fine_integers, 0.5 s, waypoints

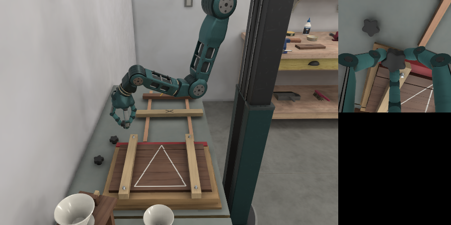R 464 88 119, 0 -1 -100, -98 21 0, 32, tips 0 -24 152, 21 12 152, -21 12 152. Base. Camera 293 1033 739, -2 -86 -52, -100 3 -1
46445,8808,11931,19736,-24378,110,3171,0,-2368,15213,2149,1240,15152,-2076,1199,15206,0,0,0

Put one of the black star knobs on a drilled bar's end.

42810,14297,13202,23804,-20416,75,1732,0,-838,14538,395,225,14308,-204,172,14269,-16,0,-3
